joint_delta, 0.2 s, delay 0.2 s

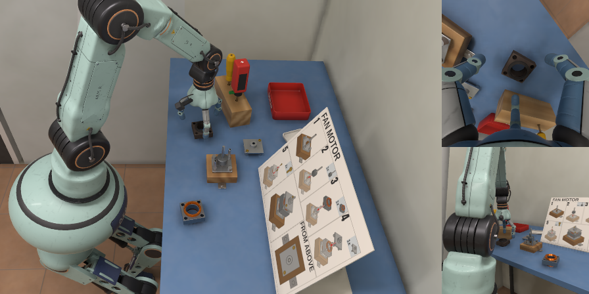R joints -45 5 125 -10 43 -58, 244 255 70, 0 1 -100, -34 94 1, 110, tips 0 -63 146, 55 31 147, -54 31 147. Torso joints 198. Base. Camera 356 -683 998, -3 67 -74, 99 12 7

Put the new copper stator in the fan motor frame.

R609387574527528370503t500499500i501501500m499500500 B500500500
